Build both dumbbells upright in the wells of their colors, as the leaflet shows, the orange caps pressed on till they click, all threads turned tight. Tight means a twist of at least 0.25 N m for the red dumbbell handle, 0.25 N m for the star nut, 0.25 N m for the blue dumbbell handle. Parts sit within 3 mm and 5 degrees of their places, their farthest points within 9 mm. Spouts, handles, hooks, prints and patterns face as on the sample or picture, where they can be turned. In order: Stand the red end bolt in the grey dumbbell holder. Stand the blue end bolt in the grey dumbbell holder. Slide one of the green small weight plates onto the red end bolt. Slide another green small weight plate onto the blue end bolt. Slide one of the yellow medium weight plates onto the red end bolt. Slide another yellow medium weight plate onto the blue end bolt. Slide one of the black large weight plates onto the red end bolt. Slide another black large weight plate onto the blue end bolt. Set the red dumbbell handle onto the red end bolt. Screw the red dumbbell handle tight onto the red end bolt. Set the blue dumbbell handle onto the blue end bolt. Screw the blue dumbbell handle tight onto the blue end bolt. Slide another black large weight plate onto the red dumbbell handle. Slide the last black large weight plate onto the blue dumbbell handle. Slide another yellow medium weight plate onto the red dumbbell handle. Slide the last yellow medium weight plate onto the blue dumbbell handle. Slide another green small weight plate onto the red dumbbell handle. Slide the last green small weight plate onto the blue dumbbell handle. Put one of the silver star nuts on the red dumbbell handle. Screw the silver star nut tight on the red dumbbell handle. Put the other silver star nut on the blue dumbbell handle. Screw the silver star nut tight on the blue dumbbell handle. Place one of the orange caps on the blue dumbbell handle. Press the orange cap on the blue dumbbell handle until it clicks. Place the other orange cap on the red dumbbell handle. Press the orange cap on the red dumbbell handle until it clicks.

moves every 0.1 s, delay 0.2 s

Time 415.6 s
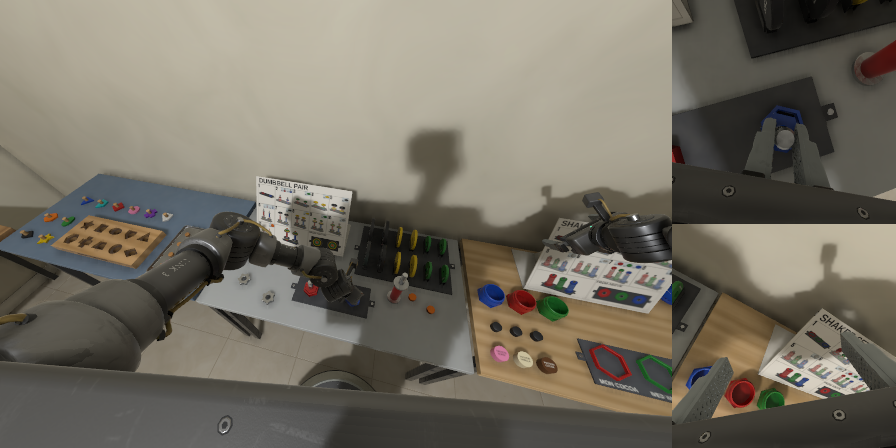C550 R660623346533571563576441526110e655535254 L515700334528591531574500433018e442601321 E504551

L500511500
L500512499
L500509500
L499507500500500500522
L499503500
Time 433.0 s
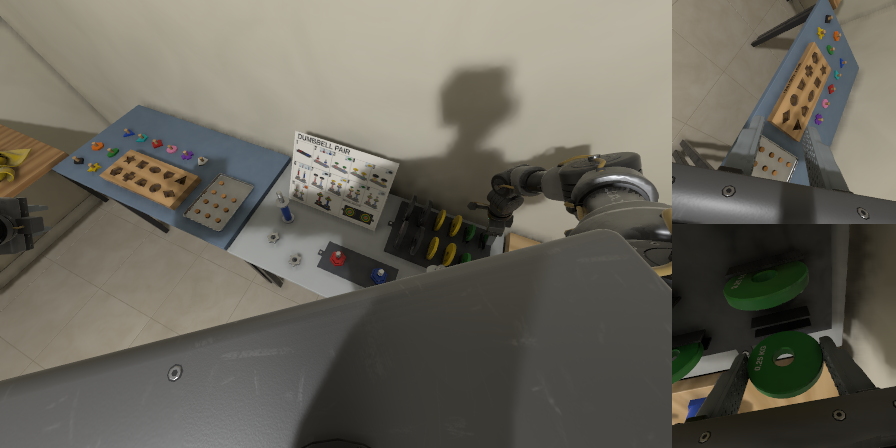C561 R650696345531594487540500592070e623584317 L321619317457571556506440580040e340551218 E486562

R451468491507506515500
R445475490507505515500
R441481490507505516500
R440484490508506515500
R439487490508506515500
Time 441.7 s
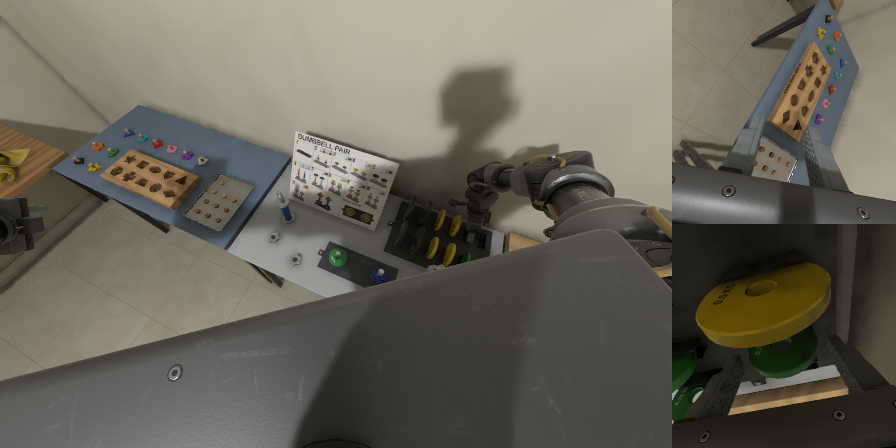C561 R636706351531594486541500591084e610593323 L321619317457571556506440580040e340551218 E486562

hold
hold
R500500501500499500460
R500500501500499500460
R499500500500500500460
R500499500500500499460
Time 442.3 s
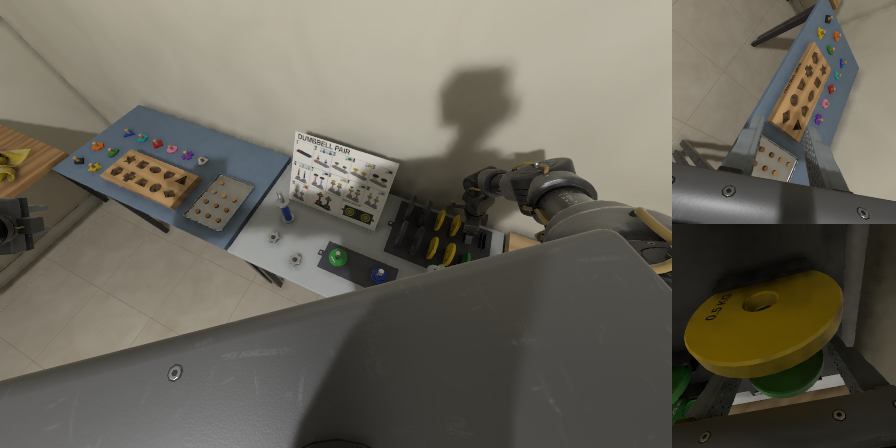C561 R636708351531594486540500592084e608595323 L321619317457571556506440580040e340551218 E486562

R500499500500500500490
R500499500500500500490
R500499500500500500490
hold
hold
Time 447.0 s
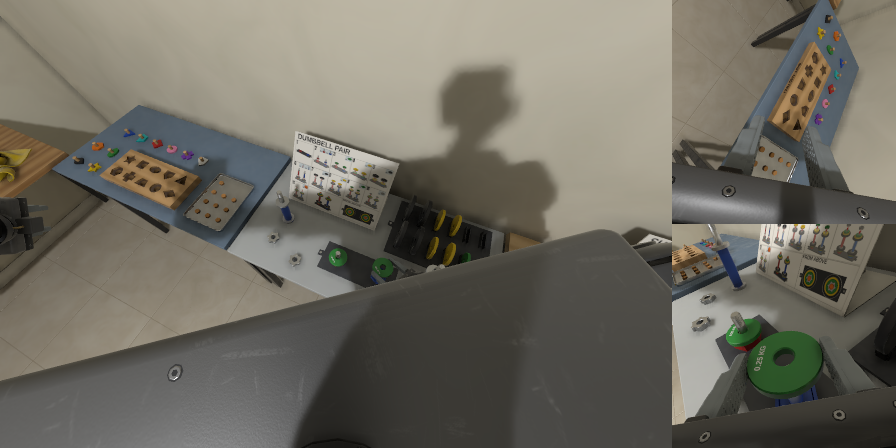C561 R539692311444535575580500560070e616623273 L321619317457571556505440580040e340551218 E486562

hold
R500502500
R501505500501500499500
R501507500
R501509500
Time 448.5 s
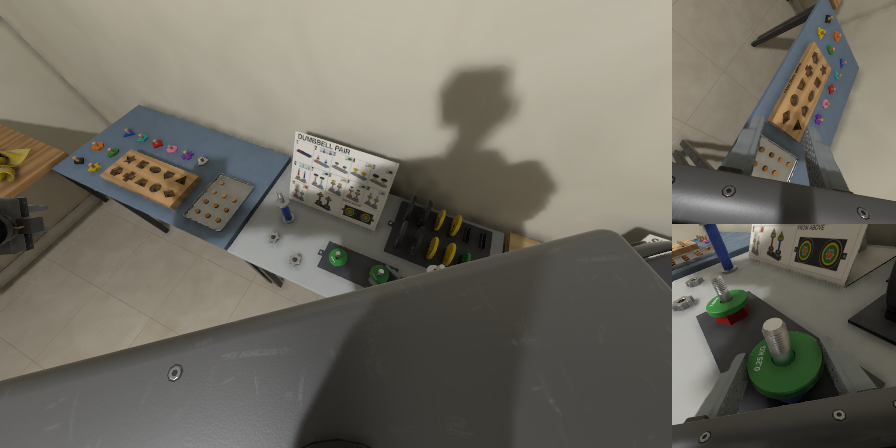C561 R539709310445534576581499559083e604632266 L321619317457571556505440580040e340551218 E486562

hold
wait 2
R504489495
R506476490
R503462489
R496453492
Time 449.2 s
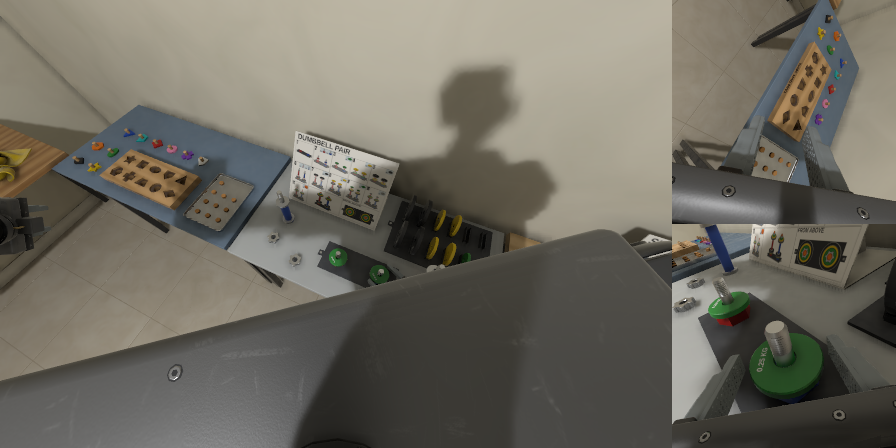C561 R540706309445534576581499559084e605631266 L321619317457571556505440580040e341551218 E486562

R492447498
R490445503499499500500e526479510
R493448509496498497500
R497453513493496495522
R503460517490494492500
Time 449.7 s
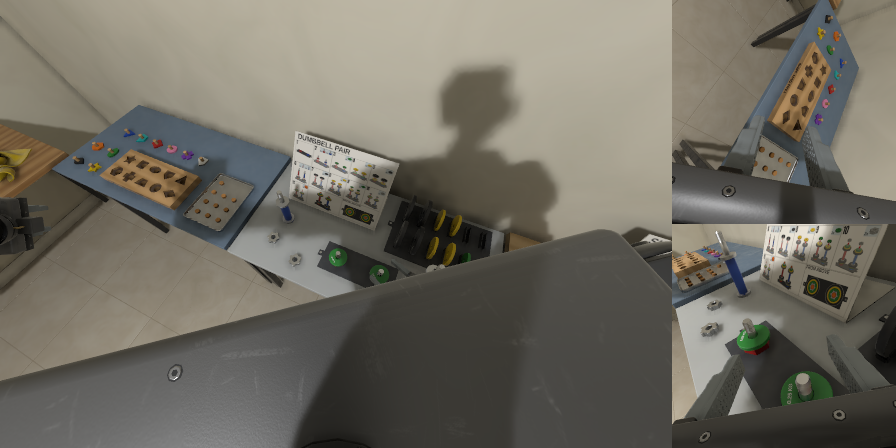C561 R537682307445536576581499559084e619622270 L321619317457571556505440580040e340551218 E486562

R509468519487493490500
R515474522486493489500
R519479524486493488500
R524485525487492488500
R528491526487492487500
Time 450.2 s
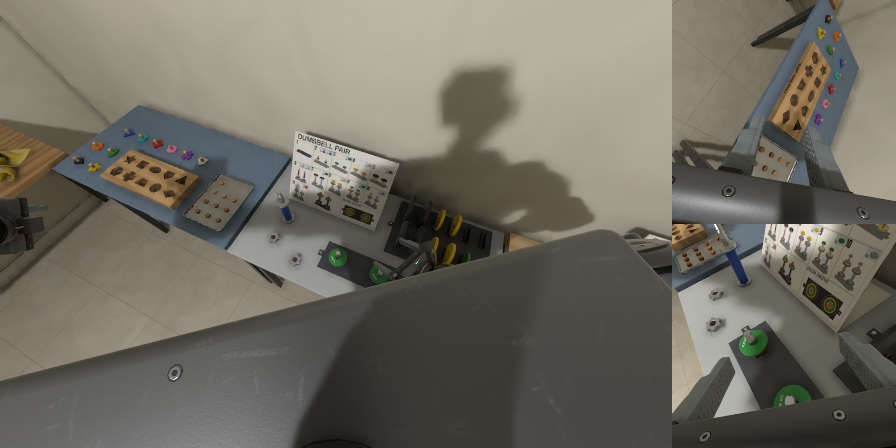C561 R541665316446559561575499567106e633603284 L321619317457571556506440580040e340551218 E486562

R532498526486493487500
R533502527486494486500
R536505526487494485500
R536508526487493485500
R537511525487493485500e492483522
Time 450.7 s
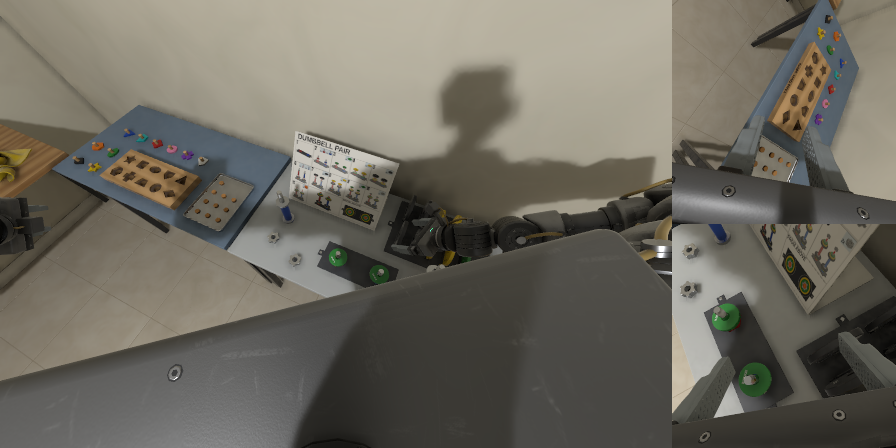C561 R557662330458583537565499576106e642572298 L321619317457571556506440580040e340551218 E486562

R536512525487494485500
R536513525487494484500
R536515524488493484500
R536516523489493483500
R535517522489493483500
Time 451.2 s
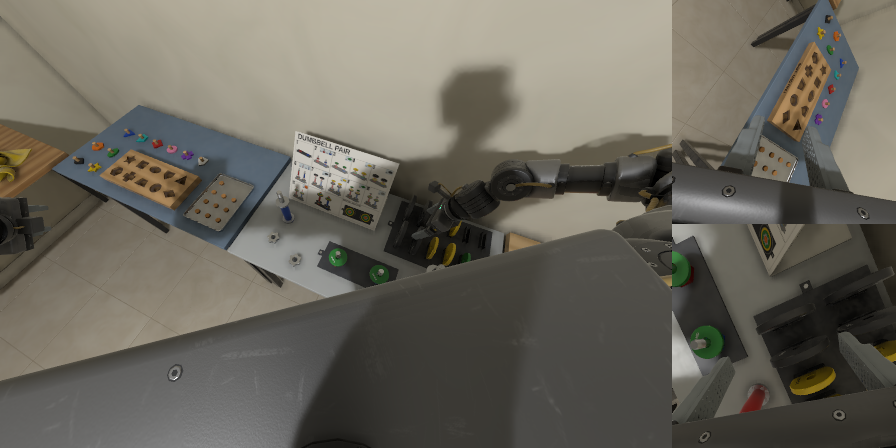C561 R575668342478596515555499584106e637567309 L321619317457571556506440580040e340551218 E486562

R534518522489494483500
R534519522490494483500
R534520521491493483500
R533521521491493484500
R533525522493495487500
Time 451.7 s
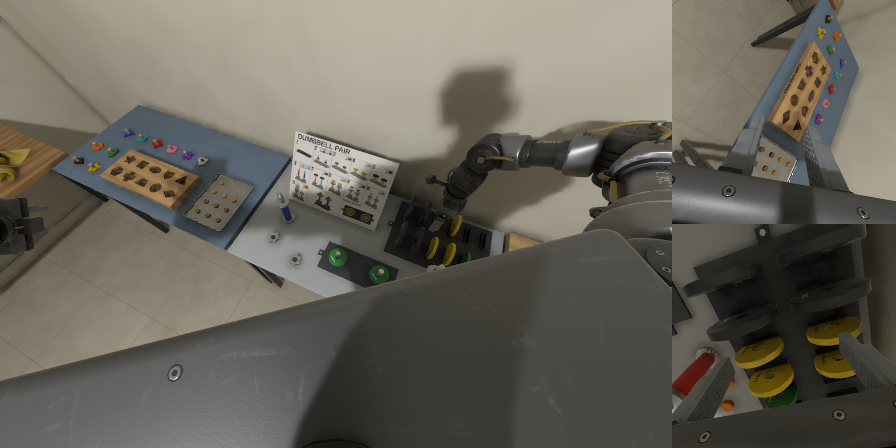C561 R591676352503600499546500589106e627570319 L321619317457571556505440580040e340551218 E486562

R531528523496497492500
R526529519
R518526514500499498500
R509517508
hold
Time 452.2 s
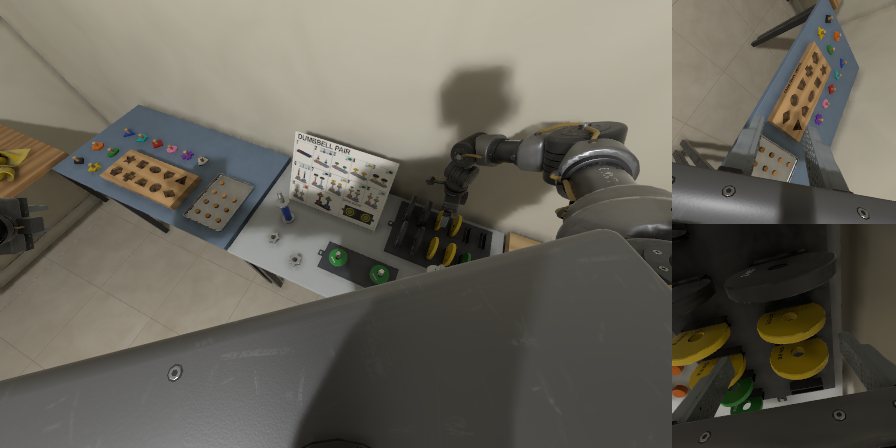C561 R606689363519598491540501592106e612579329 L321619317457571556506440580040e340551218 E486562

hold
hold
hold
hold
R500501500
R500501500
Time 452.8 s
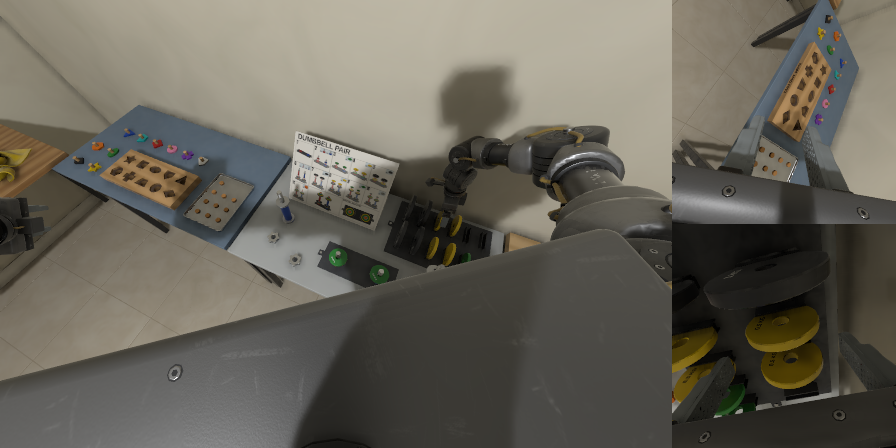C561 R607691364520598491540500592106e610580330 L321619317457571556506440580040e340551218 E486562

R500501500
hold
hold
hold
R499507500500501501500
R498514500
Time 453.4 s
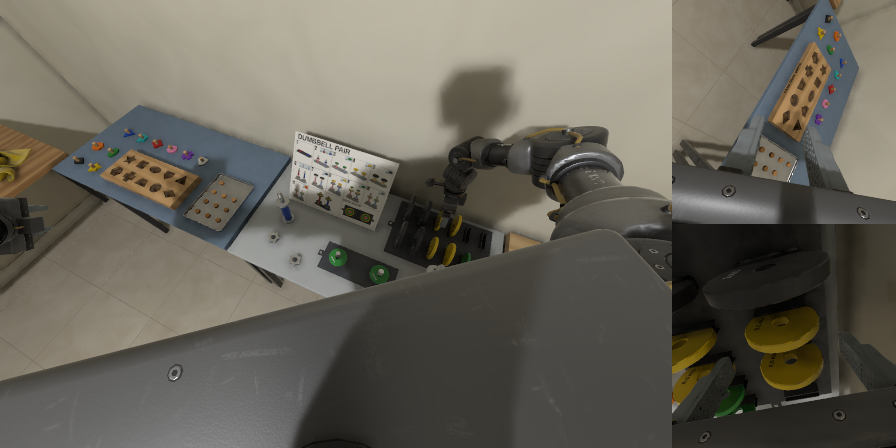C561 R607691364520598491540500592106e610581330 L321619317457571556505440580040e340551218 E486562

R498521500501501501500
R499523501
R500526500
R500525500
R500520499
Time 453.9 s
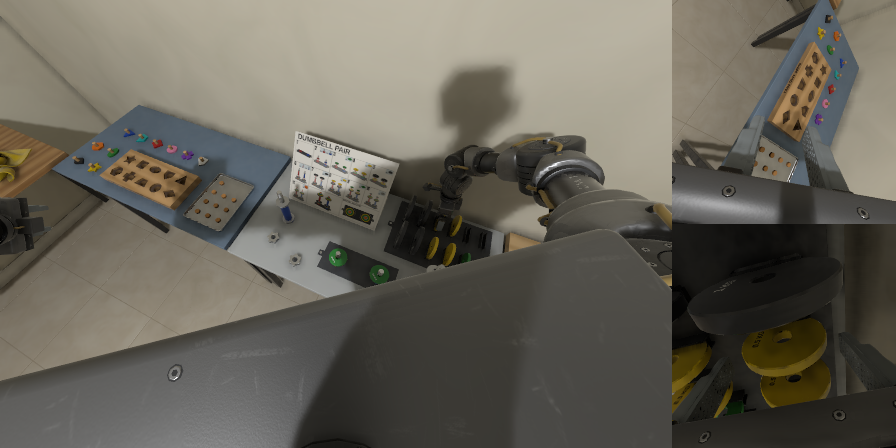C561 R607700364518598492541500591106e606586330 L321619317457571556505440580040e340551218 E486562

R500513500
R500507501
hold
hold
R500500499500500500460
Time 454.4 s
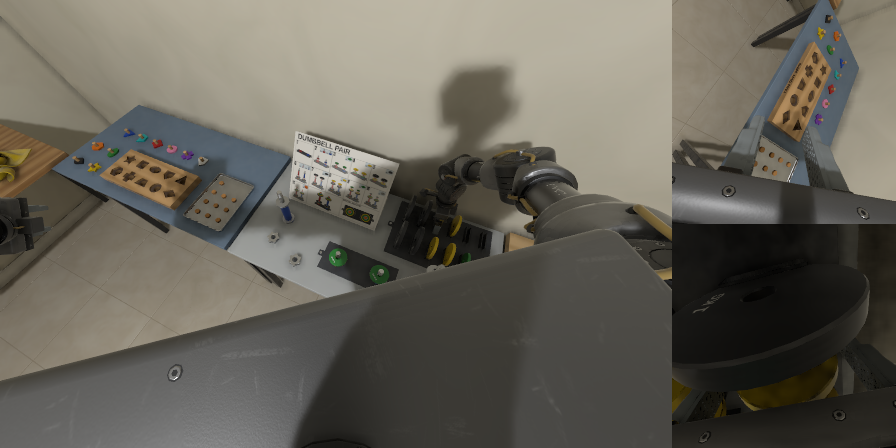C561 R607708364518598492541500591106e599593329 L321619317457571556505440580040e340551218 E486562

R500500499500500500460
R500500500500500500460
R500500500500500500460
R500500500500500500490
R500500500500500500490
R500500500500500500490
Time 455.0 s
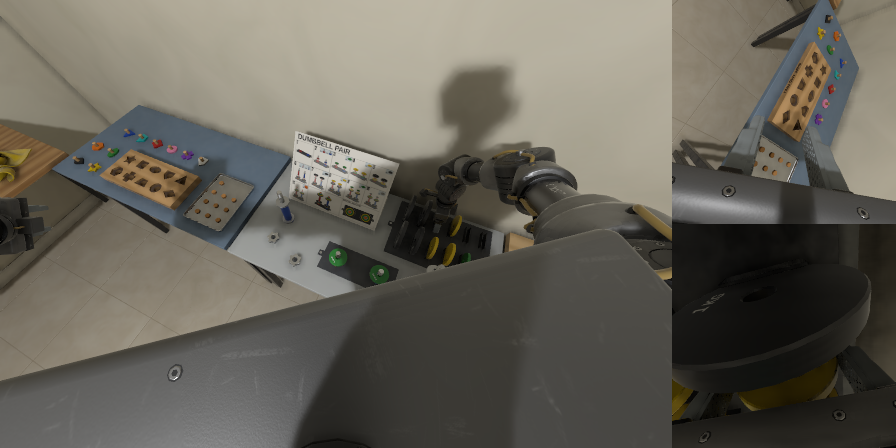C561 R607708364518598492541500591090e599593329 L321619317457571556506440580040e340551218 E486562

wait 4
R500487500
R500474500
R501458500500500500500
R499450497500500501500
R493446493502502505500
R486449489504503509500
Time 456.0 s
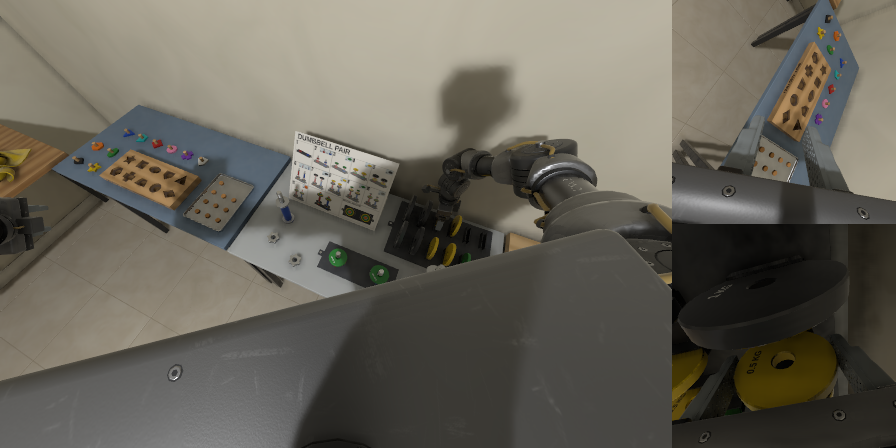C561 R606697364518598492541500591090e609582329 L321619317457571556506440580040e340551218 E486562

R477454485506505513500
R468460483507506516500
R460469482508506517500e531481475
R454477482509506517500
R450485481509506516500
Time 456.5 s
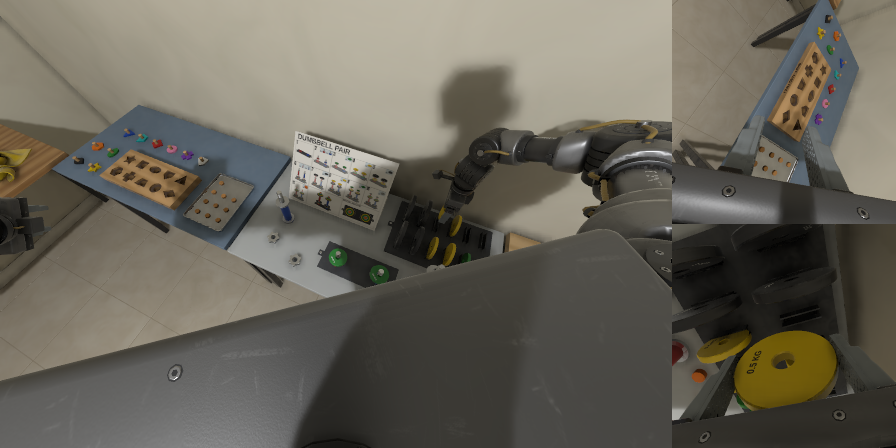C561 R596674358499600501547500588090e629568318 L321619317457571556506440580040e340551218 E486562

R448490481509506516500
R447494483510506516500
R448498484510507516500
R448501483511507517500
R448503483511506516500
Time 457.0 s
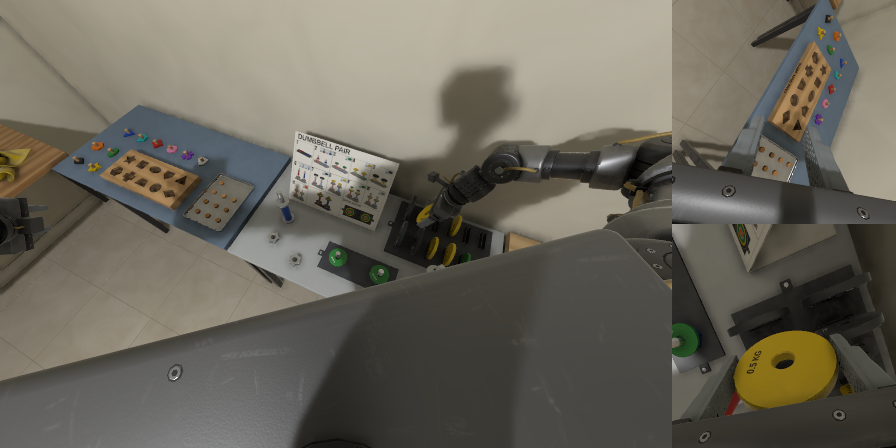C561 R572669349474595518556499583090e636570310 L321619317457571556506440580040e340551218 E486562

R449504485511506515500
R447506485512506515500e489534495
R448508485512506515500e485540494
R449509485513506515500e480548491
R451510486513506515500
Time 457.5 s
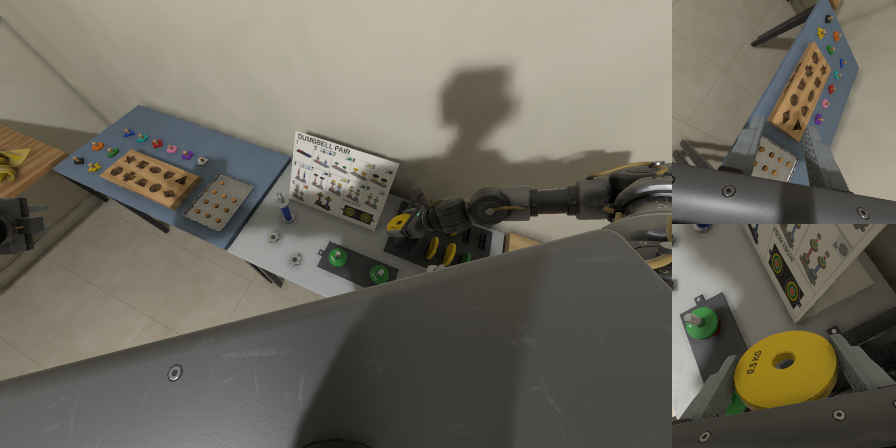C561 R549671342456582537564500577090e634581307 L321619317457571556506440580040e340551218 E486562

R452512486513506514500
R453514486513507514500
R453515487514507513500
R454517487514507513500
R456518488515507512500
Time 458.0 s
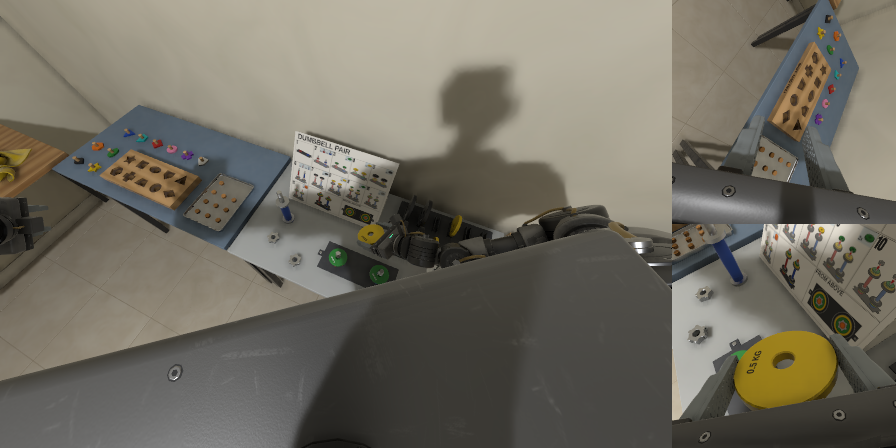C561 R522678334443557559572501570090e616613297 L321619317457571556506440580040e340551218 E486562

R459522488515506512500
R463524490514506511500
R472525492512505510500
R481522495509504507500
R491514497506502504500
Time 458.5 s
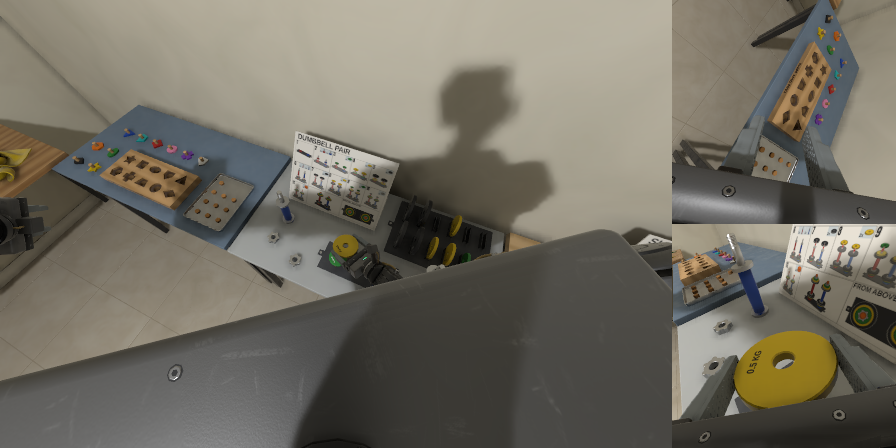C561 R504688330441531574578500563090e595632284 L321619317457571556505440580040e340551218 E486562

hold
hold
R501499499
hold
hold
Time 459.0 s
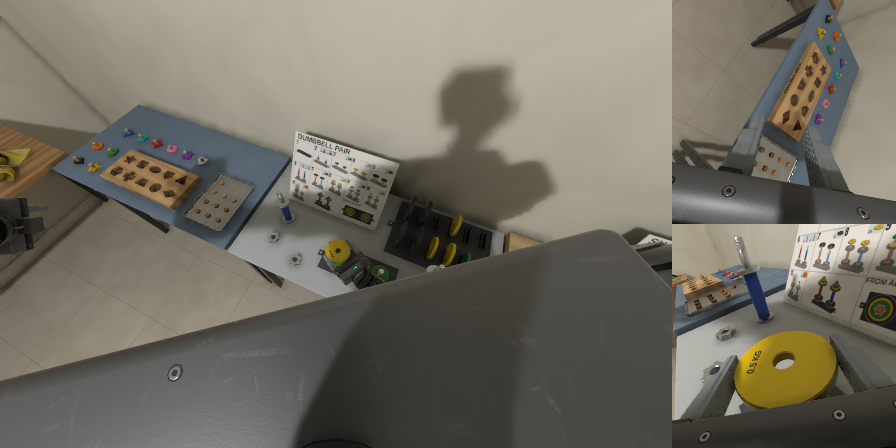C561 R499694329442521578580500560090e584638276 L321619317457571556505440580040e340551218 E486562

hold
hold
R500498499
hold
hold
R500499500
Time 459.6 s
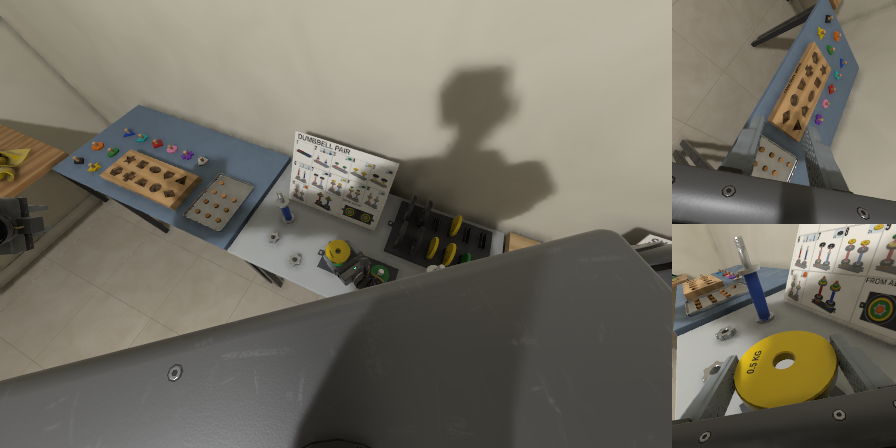C561 R499694328441521578580500560090e584638276 L321619317457571556506440580040e340551218 E486562

hold
R500500500
R501501499
R501504499
R501506499
R500511499
R500515499
R500518499
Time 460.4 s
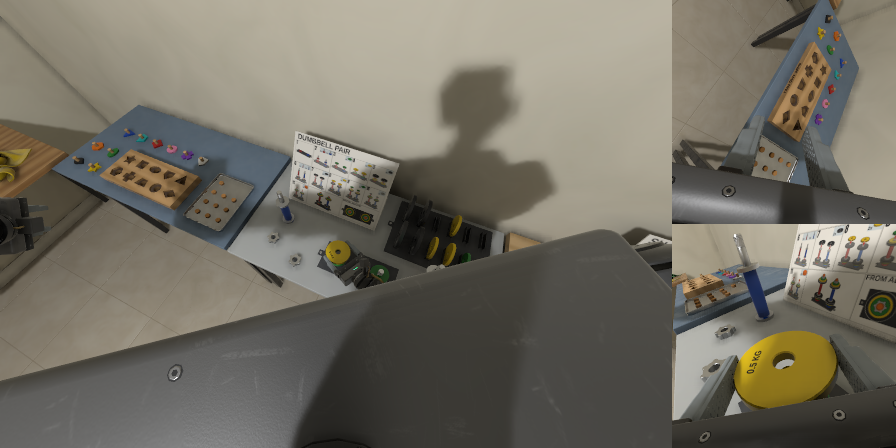C561 R499696328441521578580500560090e582638275 L321619317457571556505440580040e340551218 E486562

R500519500
R500516500499501500500
R500511500
R500506499500500500514
hold
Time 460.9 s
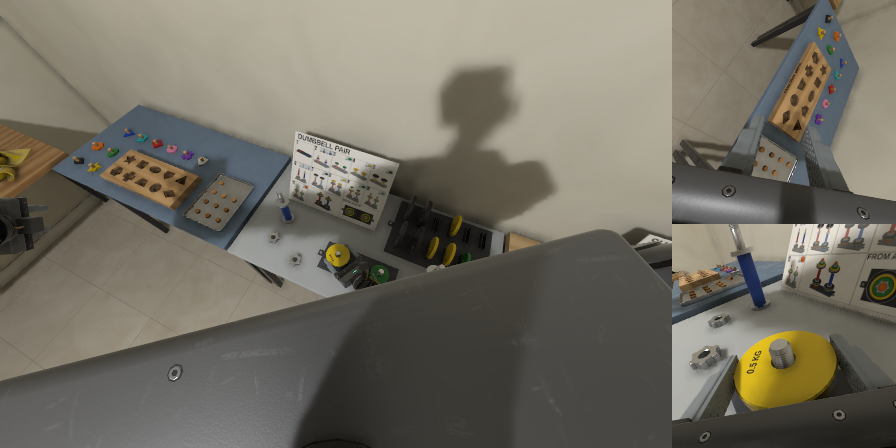C561 R499705328442521579580500560090e575640271 L321619317457571556505440580040e340551218 E486562

hold
hold
hold
hold
hold
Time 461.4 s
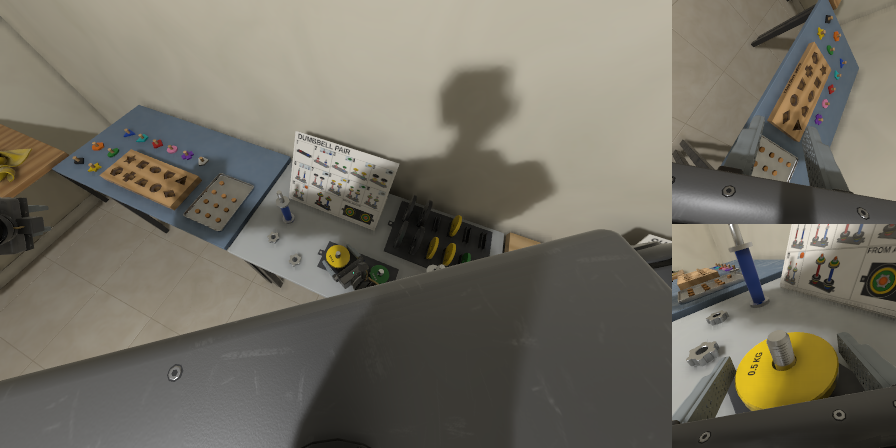C561 R499706328442521579580500560104e573641271 L321619317457571556505440580040e340551218 E486562

hold
hold
hold
R501500501
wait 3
R504489495e513497506
R507477492499500500500
R506467502495498497500
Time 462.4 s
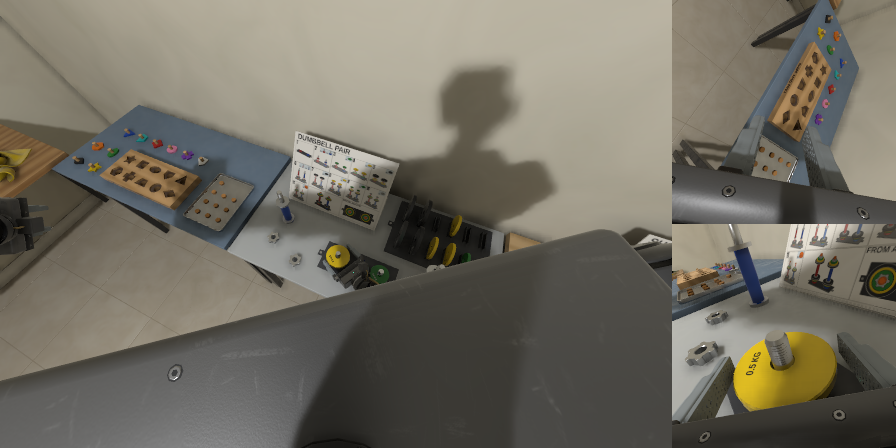C561 R499706328442521579580500560104e574641271 L321619317457571556505440580040e340551218 E486562

R504461517491496494500
R509459528488495490500
R518462530487494489500
R528466528486493488500
R536471525486493488503
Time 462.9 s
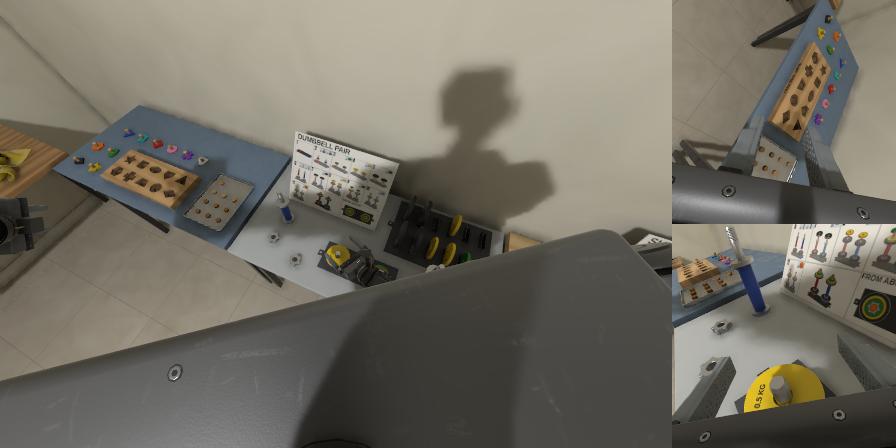C561 R503689334441537572578501563104e598628290 L321619317457571556506440580040e340551218 E486562

R544476522487493488500e548441538
R549481521487493488500
R553486518487493487500
R555490516487494486500
R557493513487494486500
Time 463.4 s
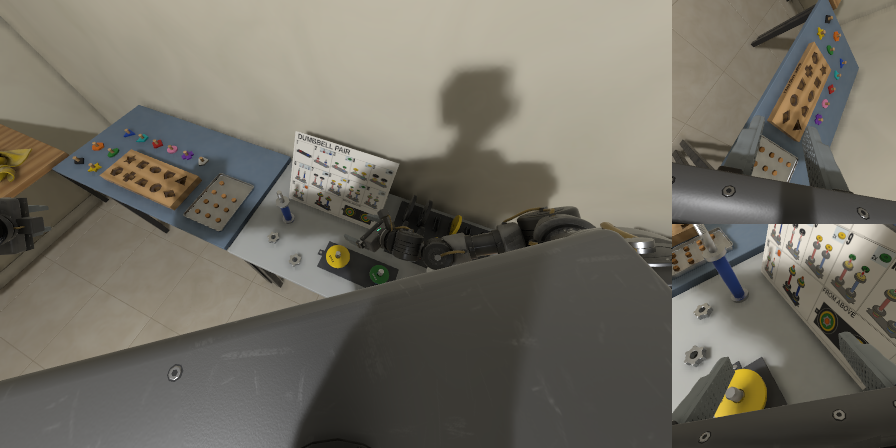C561 R520677344444561556571500571107e617606305 L321619318457571556506440580040e340551218 E486562

R558496511487494486500
R561498510487494486500
R561501509487494485500
R562503508487494485500
R560504507488494485500e504476507
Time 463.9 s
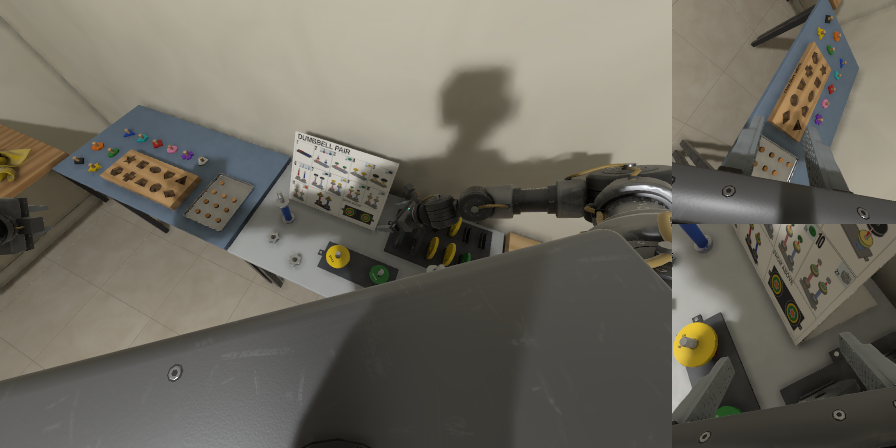C561 R551673351458584534562500579107e632578310 L321619317457571556506440580040e340551218 E486562

R562506507488495484500e501482507
R561508506489494484500e498488508
R561511504489494484500
R561512504490494484500
R560515504490495484500
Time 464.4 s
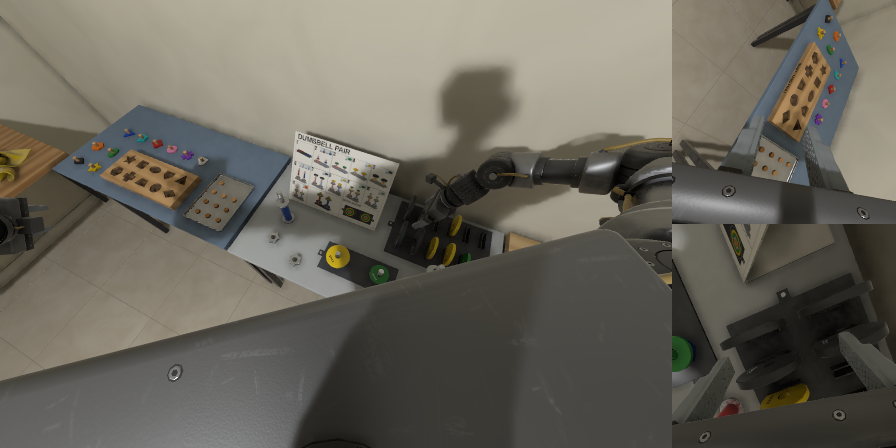C561 R582675354479597513553500585107e633570313 L321619317457571556505440580040e340552218 E486562

R559517504491494483500
R556521504491494483500
R552524504492494484500
R541525504493496487500
R531522503495497489500
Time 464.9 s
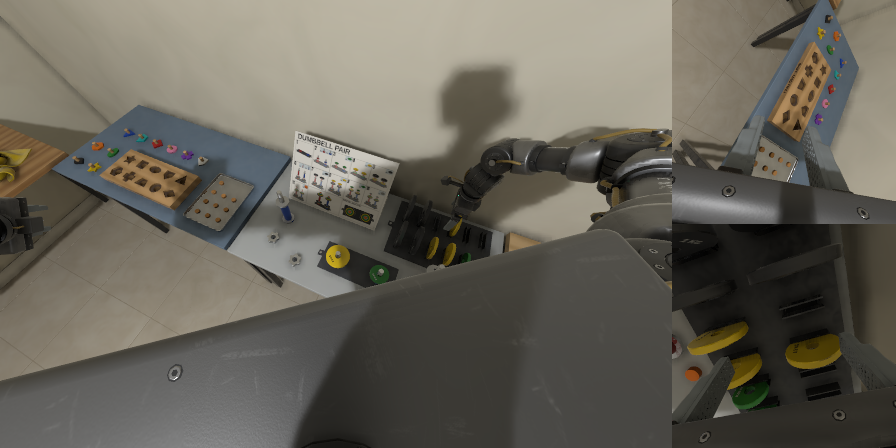C561 R611684356506600497544500590107e626573319 L321619317457571556506440580040e340551218 E486562

R516514502498498493500
R506506501
hold
hold
hold
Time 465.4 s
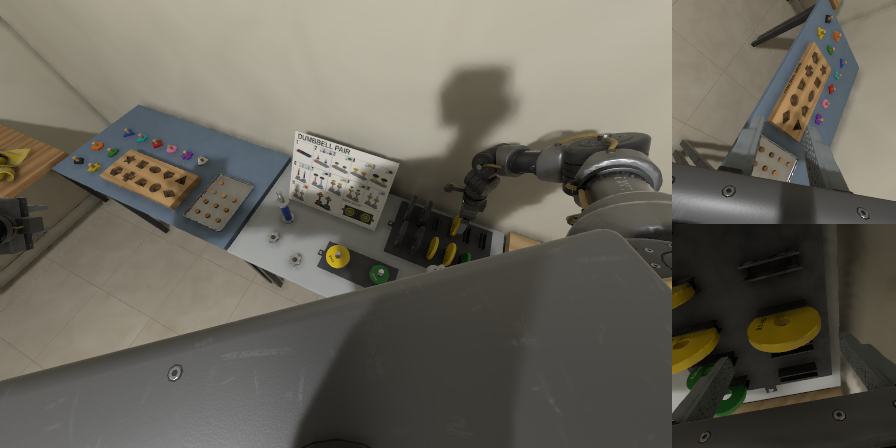C561 R622691357519598492540500592107e620578323 L321619317457571556505440580040e340551218 E486562

R499508501
R499515502500500501500
R499522502
R500524501
R500526500
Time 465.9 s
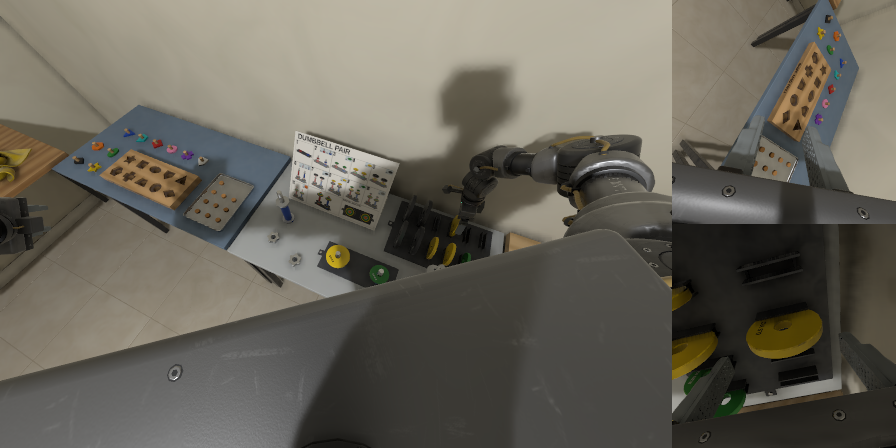C561 R621695357518598491540500592107e617582324 L321619317457571556506440580040e340551218 E486562

R500525500
R500520500
R500514500
R500506500
hold
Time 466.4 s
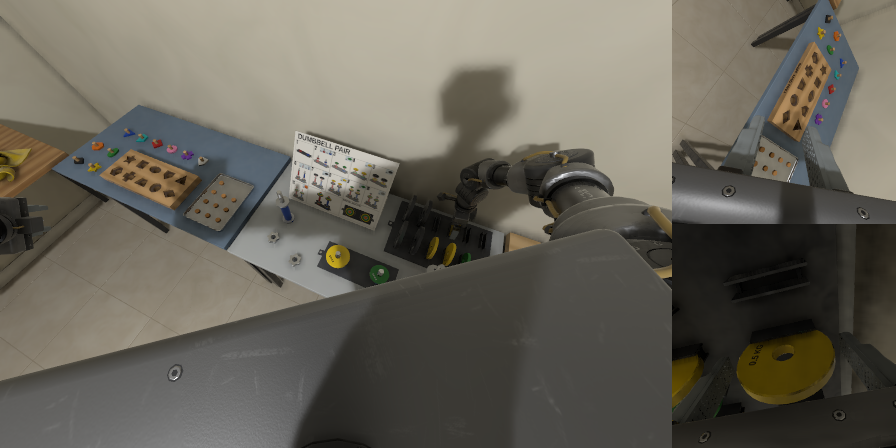C561 R621706358518598491540501592107e611590324 L321619317457571556506440580040e340551218 E486562

hold
R500500500500500500460
R500500500500500500460
R500500500500500500460
R500500500500500500460
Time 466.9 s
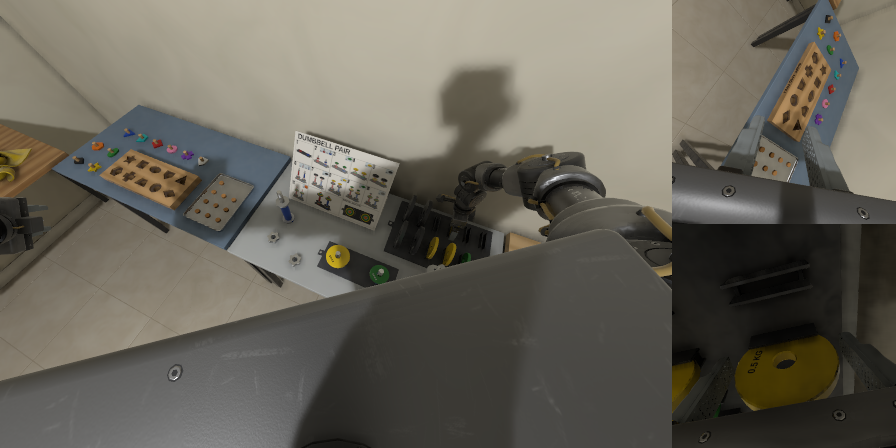C561 R621707358518598492540500592097e609591324 L321619317457571556506440580040e340551218 E486562

R500500500500500500490
R500500500500500500490
R500500500500500500490
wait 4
R500487500
R500472500
R498456500
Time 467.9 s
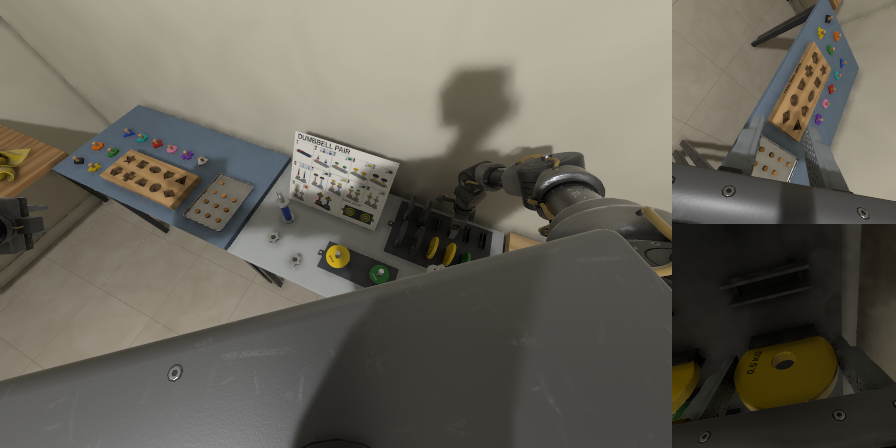C561 R621706357518598491540501592090e610590324 L321619317457571556506440580040e340551218 E486562

R493448497501501502500
R480451496505502506500
R468460494509504511500
R458470493511505514500
R454475492512505515500e526482477
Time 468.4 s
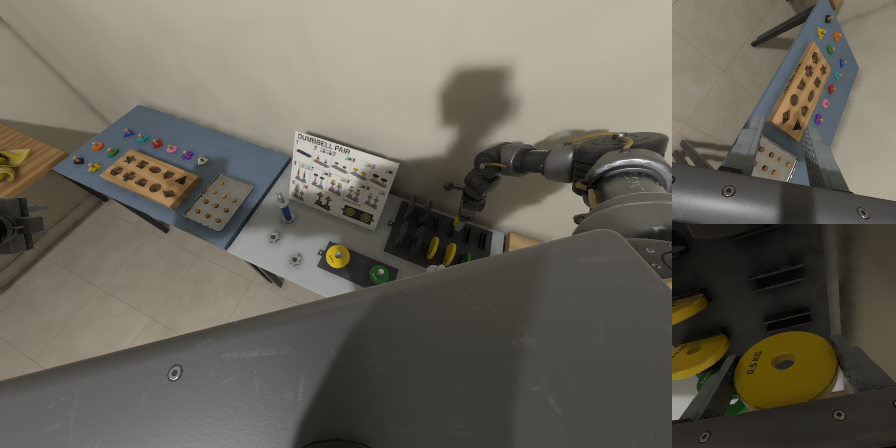C561 R614685356511599498542497591090e627574319 L321619317457571556506440580040e340551218 E486562

R452480491512505516500
R450482490512505516500
R450485488512505516500
R449487486513505516500
R450489484513505517500
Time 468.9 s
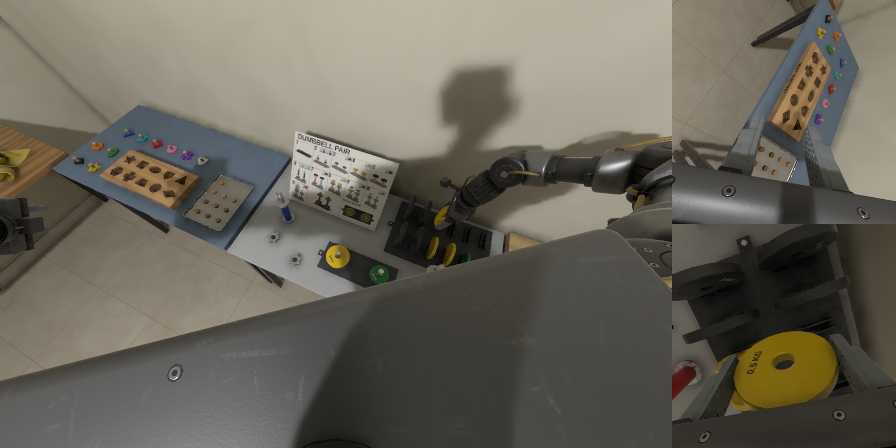C561 R593677352488598516551492586090e636569309 L321619317457571556506440580040e340551218 E486562

R452491482512505516500
R453493480512505516500
R454494478513505516500
R455496475513505516500
R457498472513505516500e493533490
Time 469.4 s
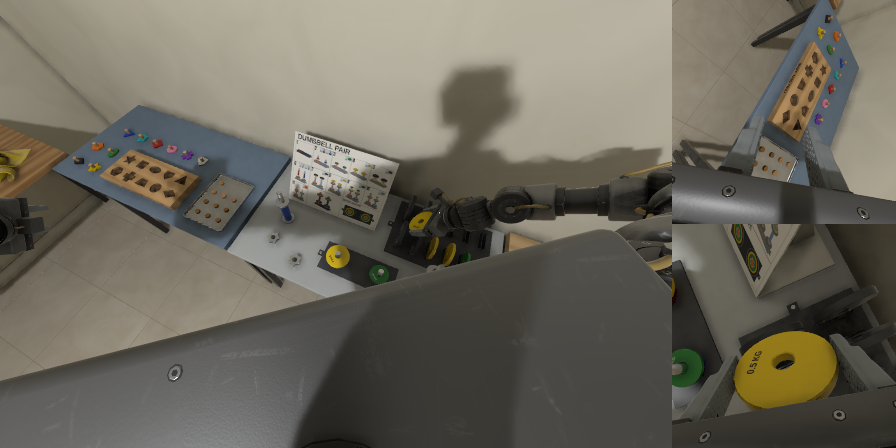C561 R569672344466586538561489579090e640572301 L321619317457571556506440580040e340551218 E486562

R460501470512505516500
R463504469512505516500
R467509466513506516500
R471512465513506516500
R476518465513506515500
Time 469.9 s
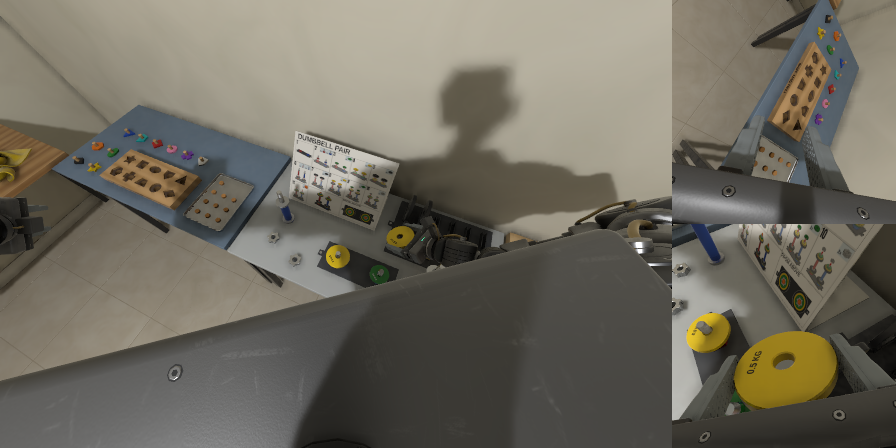C561 R547673328448561560571492570090e635595293 L321619317457571556506440580040e340551218 E486562

R480523467513506515500
R486530471513505515500
R490534476513505515500
R493533485511504512500
R495529491508503509500e467530462
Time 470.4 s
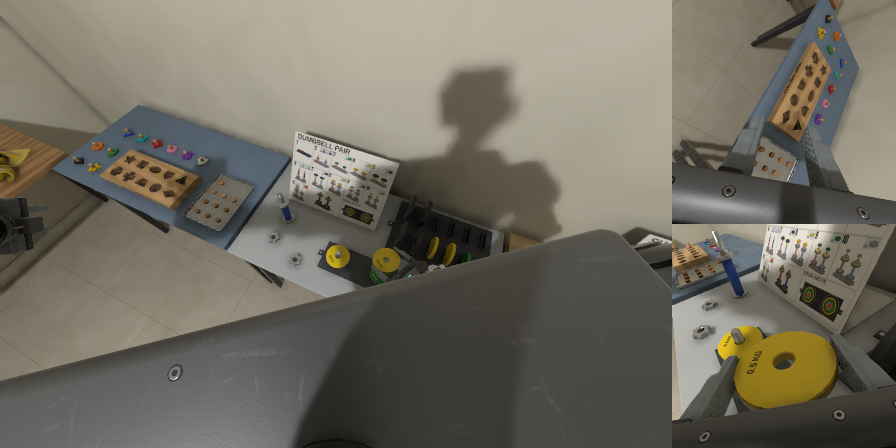C561 R539684315442534574578497562090e623616279 L321619317457571556505440580040e340551218 E486562

R499517497504502505500e481515474
R501508497e493506486
hold
hold
hold
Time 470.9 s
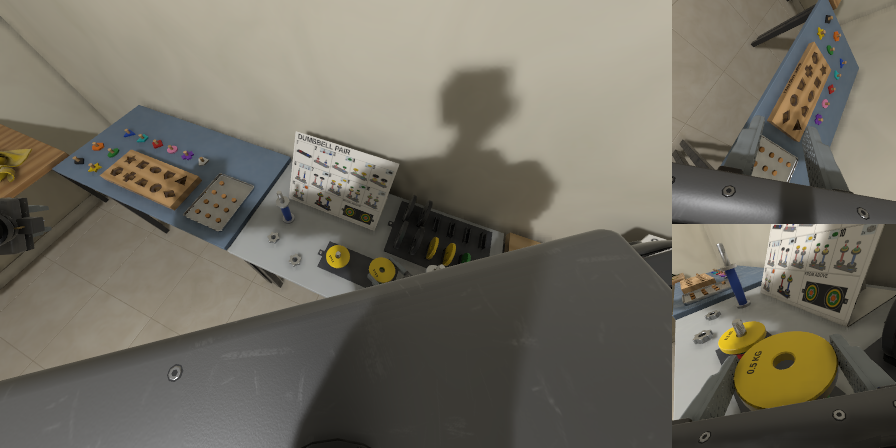C561 R538695311442521579581500559090e610629264 L321619317457571556505440580040e340551218 E486562

R500500500
R500501499
R500504499
R501508499
R501513500
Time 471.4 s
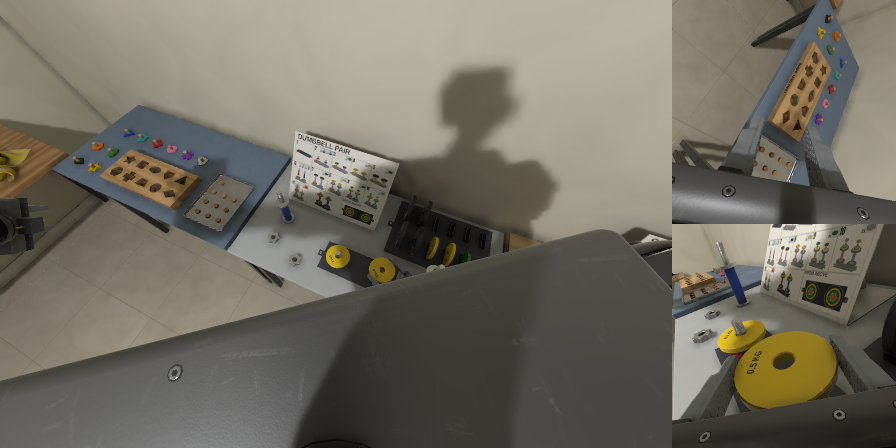C561 R538695311442521579581500559090e609629264 L321619317457571556506440580040e340551218 E486562

R500517500
R499519500
R500518500
R500513499
R500509500500500500514
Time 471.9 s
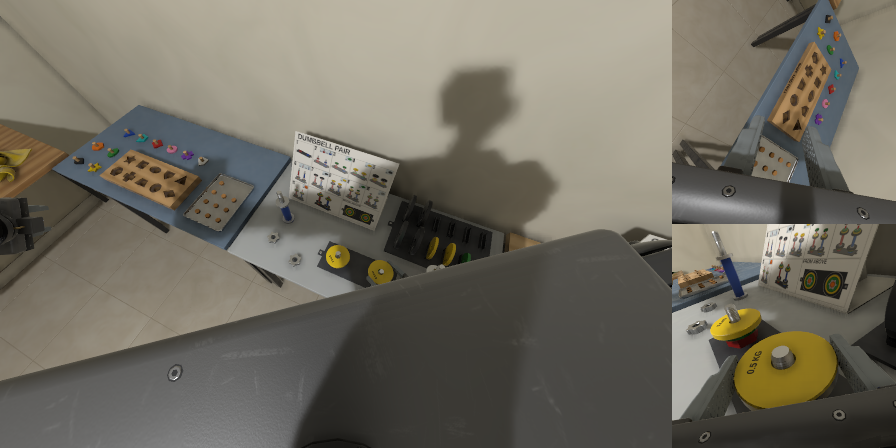C561 R538703311442521579581500559090e604633261 L321619317457571556506440580040e340551218 E486562

hold
hold
hold
hold
hold
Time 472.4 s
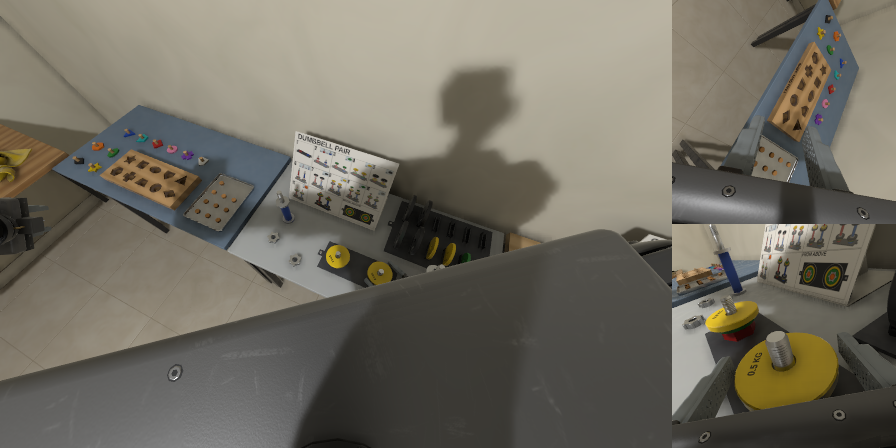C561 R538706311442520579581500559104e600635259 L321619317457571556505440580040e340551218 E486562

R504490494
R507478489
R506464488e536481501
R502455494
R499447500
R497446505
